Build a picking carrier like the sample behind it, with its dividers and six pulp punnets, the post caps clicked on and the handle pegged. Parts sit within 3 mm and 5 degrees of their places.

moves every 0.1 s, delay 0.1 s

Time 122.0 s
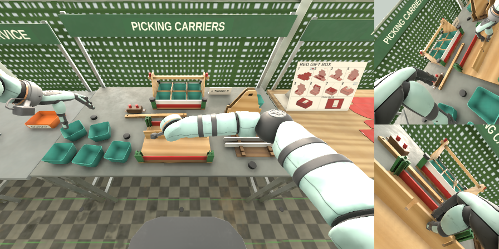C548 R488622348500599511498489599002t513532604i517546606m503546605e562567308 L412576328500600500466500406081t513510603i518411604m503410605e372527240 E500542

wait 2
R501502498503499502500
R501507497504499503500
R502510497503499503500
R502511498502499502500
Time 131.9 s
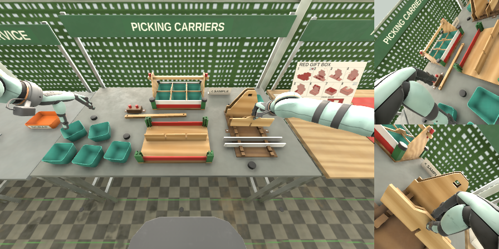C548 R586611367500600508499492600001t513532605i517546606m503546605e623547279 L412576328500600500466500406081t513510603i518411604m503410605e372527241 E500542

R478466495500490500500
R465479494500485500500
R458490493500483500500
R455496492500482500500
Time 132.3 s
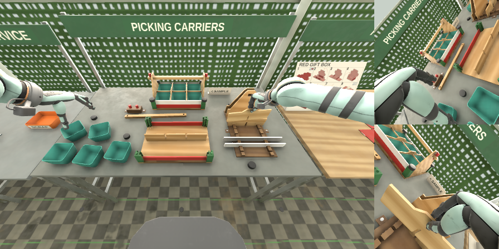C548 R572601365498600508479492597001t513532605i517546606m503546605e622543281 L412576329500600500467500406081t513510603i518411604m503410605e372527241 E500542

R455498492500481500500
R455498492500481501500e487502516
R455497492500482501500e485501517
R455497491500482500500
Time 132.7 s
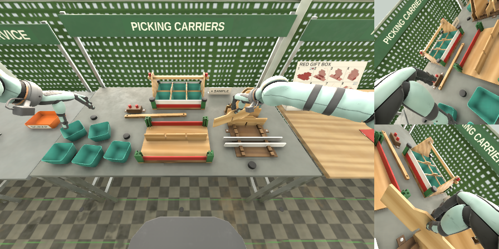C548 R552601361496600507452492587001t513532605i517546606m503546605e616543287 L412576328500600500466500406081t513510603i518411604m503410605e372527240 E500542

R455497491500481500500
R455498492500481501500
R456498492500482501500
R456498492500482500500
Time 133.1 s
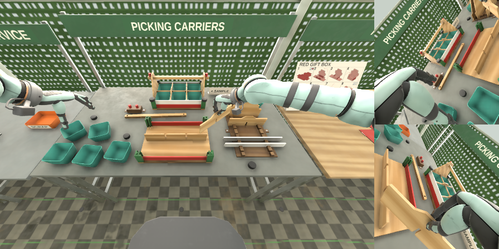C548 R531600358495600505429492570001t513532605i517546606m503546605e608546295 L412576328500600500467500406081t513510603i518411604m503410605e372527240 E500542

R455498492500481500500
R455498492500481501500
R456497492500482501500
R456497491500482500500
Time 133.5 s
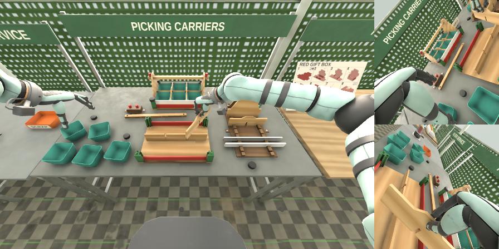C548 R511600355493600503412493547001t513532605i517546606m503546605e595550303 L412576328500600500467500406081t513510603i518411604m503410605e372527240 E500542

R456498491500482500500
R456498492501482501500
R456498492501482501500
R457498492500482500500e455507509
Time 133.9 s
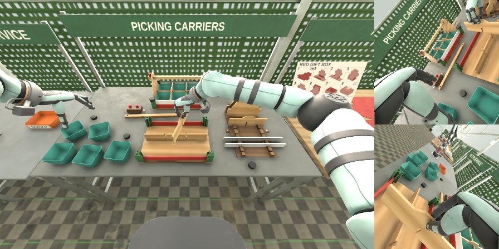C548 R491600351493600501402493520001t513532605i517546606m503546605e578555309 L412576328500600500467500406081t513510603i518411604m503410605e372527240 E500542

R459499492500483500500e455506506
R464502492501485501500e458509503
R478509495501490501500e472511500
R491512497500496500500
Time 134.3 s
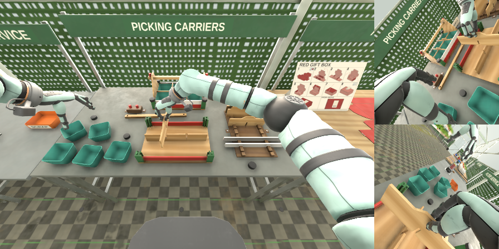C548 R476603349492600500400492498001t513532605i517546606m503546605e562558310 L412577328500600500467500406081t513510603i518411604m503410605e373527241 E500542

R499508498500499500500
R501501499
hold
hold
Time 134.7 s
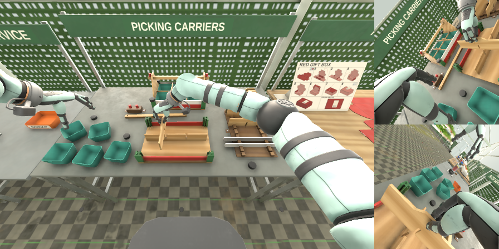C548 R474605348492600499400492497001t513532605i517546606m503546605e560559310 L412576328500600500466500406081t513510603i518411604m503410605e372527240 E500542

R501501498500499500500
R502505498498499500500
R503506499497499500500
R502505499498499500500
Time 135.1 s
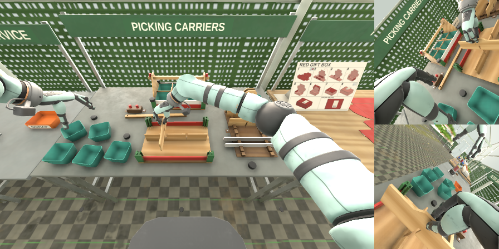C548 R475607348493600497400492495001t513532605i517546606m503546605e560561310 L412577328500600500467500406081t513510603i518411604m503410605e373527240 E500542

R502504499
R501504499
R501503499
R501502498
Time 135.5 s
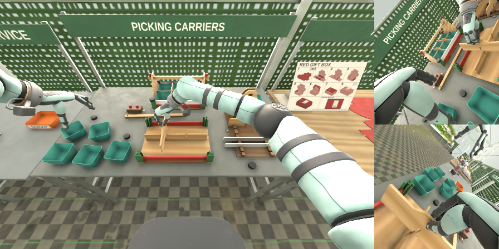C548 R475610348493600496400493495001t513532605i517546606m503546605e559563309 L412577328500600500466500406081t513510603i518411604m503410605e372527240 E500542

R502502498
R503501499
R503500499
R502501499
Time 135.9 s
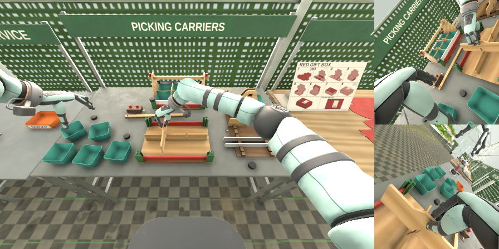C548 R475611348493600496400493495001t513532605i517546606m503546605e559563309 L412577328500600500467500406081t513510603i518411604m503410605e372527240 E500542

R501504499
R500505499
R501503498
R501500498
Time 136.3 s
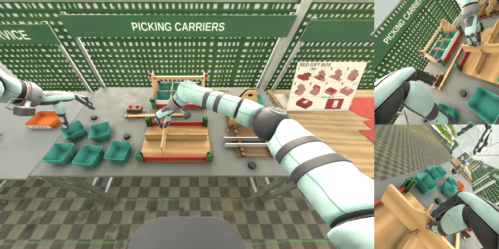C548 R475613348493600496400493495001t513532605i517546606m503546605e559565309 L412577328500600500466500406081t513510603i518411604m503410605e373527240 E500542

hold
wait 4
R502498498
hold
hold
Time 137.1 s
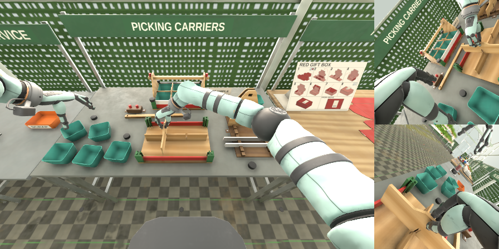C548 R475613348493600496400493495001t513532605i517546606m503546605e559565309 L412577328500600500466500406081t513510603i518411604m503410605e372527240 E500542

hold
R501501499
R500504499500499500500
R500505499
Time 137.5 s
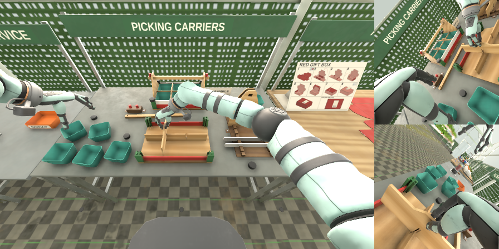C548 R475615348493600496400493494001t513532605i517546606m503546605e558566309 L412577328500600500466500406081t513510603i518411604m503410605e372527240 E500542

R501505499499500501500
R501503499
R501502498
R502501498
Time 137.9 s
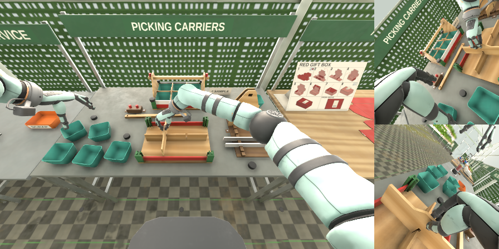C548 R475617348492600495400492495001t513532605i517546606m503546605e558568308 L412577328500600500466500406081t513510603i518411604m503410605e372527240 E500542

R503501499
hold
R501500499
R500500499
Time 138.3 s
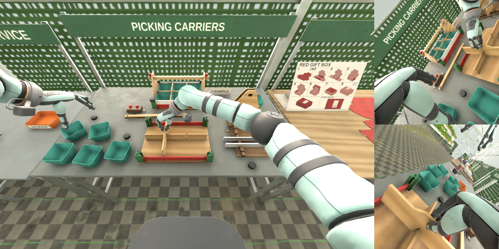C548 R476618348492600495400492494001t513532605i517546606m503546605e558568308 L412577328500600500466500406081t513510603i518411604m503410605e372527240 E500542

R500501498
R501503498
R501504499
R501502499
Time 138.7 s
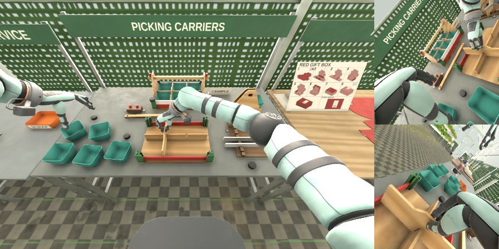C548 R475620348492600495400492495001t513532605i517546606m503546605e557569308 L412577328500600500467500406081t513510603i518411604m503410605e372527240 E500542

hold
hold
R501502498501500500500
R501506498
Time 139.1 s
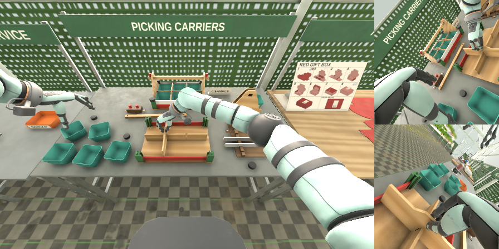C548 R475621348492600495400492495001t513532605i517546606m503546605e557570308 L412577328500600500466500406081t513510603i518411604m503410605e372527240 E500542

R501508498
R501508499
R501504499500500499500
hold
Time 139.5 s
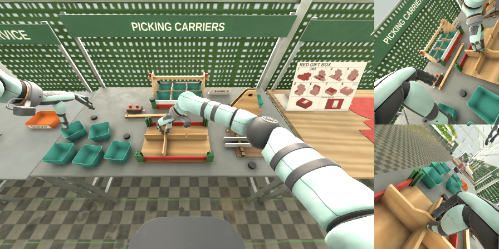C548 R475625348493600495400492495001t513532605i517546606m503546605e556572307 L412577328500600500467500406081t513510603i518411604m503410605e372527241 E500542

Rt501509497
hold
Rt501507498i500495499m500497499
Rt500502499i500498499m500499499
Rt500499500i500500499m500501500
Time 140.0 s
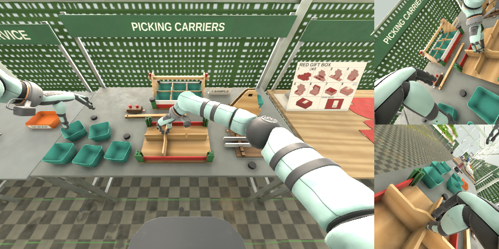C548 R475625348493600495400493494002t513532605i518547607m503546605e556572307 L412577328500600500467500406081t513510603i518411604m503410605e372527241 E500542

Ri500501499m500501500
Rt500499500i500505501m500502500
Rt500498500i500505500m500503500
Rt500494500i500509499m500506500
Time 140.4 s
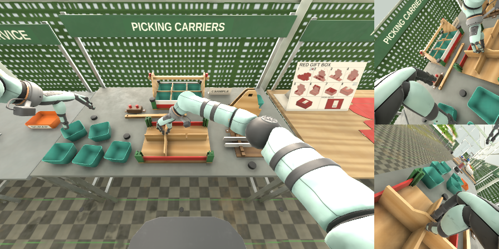C548 R475625348493600495400493494005t513530605i517547607m503548605e556572307 L412577328500600500467500406081t513510603i518411604m503410605e372527241 E500542

Rt500493500i500509498
Rt500493500i500509499
Rt500494500i500503499
Rt500495500i500499500
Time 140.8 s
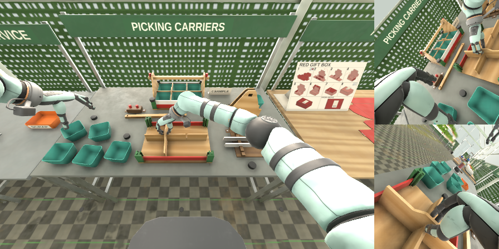C548 R475625348493600495400493494017t513525604i517556606m503553605e556572307 L412577328500600500466500406081t513510603i518411604m503410605e373527241 E500542

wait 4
Rt500499501
hold
Rt500500501
hold
hold
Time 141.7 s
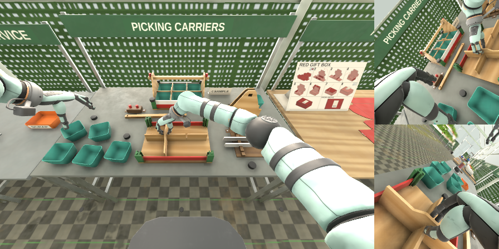C548 R475624348493600495400493494017t513523605i517554605m503553605e556571307 L412577328500600500467500406081t513510603i518411604m503410605e372527241 E500542

R501492499
R501483499t499500500
R503474499t500502500
R507470500501502501500e512482505
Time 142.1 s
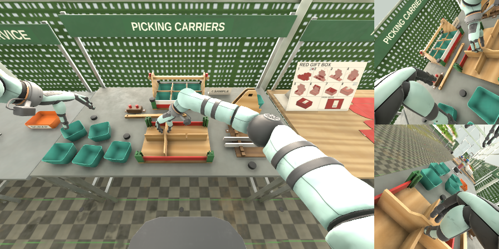C548 R476618348493600495400493495017t512523605i517554605m503553605e558568308 L412577328500600500466500406081t513510603i518411604m503410605e373527240 E500542

R520478503501508500500
R533490506500513499500
R541497508500516500500
R545499510500518500500
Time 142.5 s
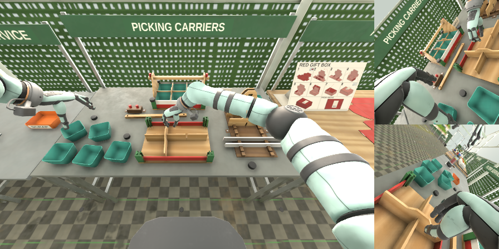C548 R488613351493600498401493513016t513525605i517554605m503553605e573563309 L412577328500600500466500406081t513510603i518411604m503410605e373527241 E500542

R545500510500518499500
R544501509500518499500
R544500509500518499500e532488491
R545500509500518499500
